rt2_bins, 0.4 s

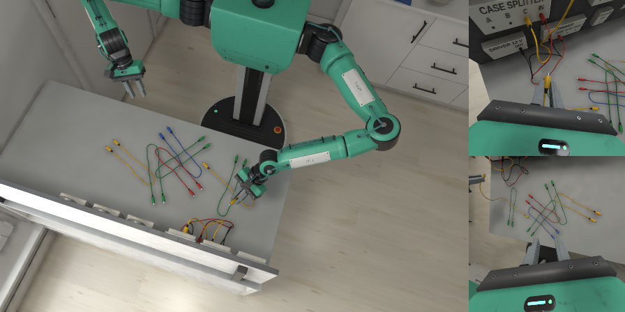R 439 -337 344, 28 35 -90, 30 -92 -26, 31. L 658 113 190, 53 -35 -77, -56 -83 -1, 12. Base. Camera 1031 149 1468, -39 -7 -92, -30 95 6

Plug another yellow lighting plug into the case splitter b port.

0 128 128 128 128 128 128 183 196 139 116 129 128 214 255 128 128 128
